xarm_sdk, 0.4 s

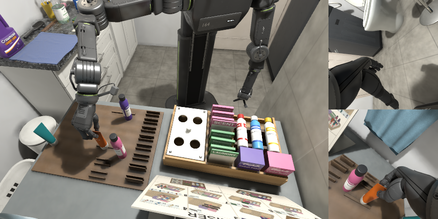R 486 -586 917, 0 0 -100, 87 -50 0, 4, tips 12 30 104, 20 46 106, 6 48 105, -8 33 53, -17 33 48. L 83 318 392, -47 -15 -87, 25 -97 3, 81, tips 13 10 103, 18 -89 104, 3 -90 105, -11 -90 102, -24 -88 86. Base. Camera 853 -417 1428, -62 12 -78, 24 97 -4
right.set_servo_cartesian([485.7, -586.3, 917.3, 180.0, 0.0, 60.1])
right.set_gripper_position(47)
right.move_thumb(12.3, 30.0, 104.3)
right.move_index(19.9, 46.0, 106.1)
right.move_middle(5.8, 48.1, 105.3)
right.move_ring(-8.2, 33.4, 52.8)
right.move_little(-17.4, 32.5, 47.6)
left.set_servo_cartesian([83.4, 318.2, 391.8, 178.0, 29.4, 13.3])
left.set_gripper_position(850)
left.move_thumb(12.6, 10.4, 103.3)
left.move_index(17.7, -89.0, 104.3)
left.move_middle(3.3, -89.5, 105.2)
left.move_ring(-10.5, -90.1, 102.1)
left.move_little(-23.7, -87.9, 85.7)
base.move(0.0, 0.0, 0.0)

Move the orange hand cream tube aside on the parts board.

right.set_servo_cartesian([429.9, -574.0, 919.8, 180.0, 0.0, 64.4])
right.set_gripper_position(0)
right.move_thumb(13.2, 36.6, 102.4)
right.move_index(19.0, 41.9, 104.8)
right.move_middle(5.6, 45.5, 104.2)
right.move_ring(-8.2, 34.4, 50.8)
right.move_little(-17.0, 32.8, 46.7)
left.set_servo_cartesian([83.3, 318.4, 391.7, 178.0, 29.4, 13.3])
left.move_thumb(12.6, 10.3, 103.3)
base.move(0.1, -0.1, 0.0)
